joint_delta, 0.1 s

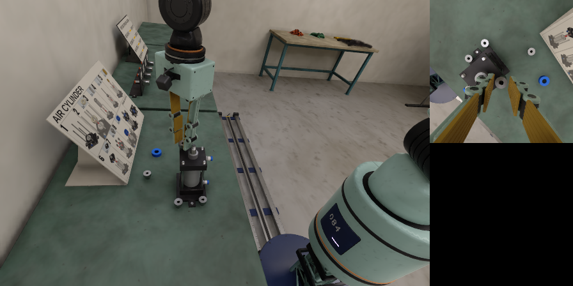R joints 20 28 117 0 35 -64, 639 -223 1037, 0 0 -100, 68 -73 0, 32. Torso joints 157. Camera 660 254 1433, -19 -74 -64, -98 14 12

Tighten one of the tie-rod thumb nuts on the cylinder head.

R500500500499500301501
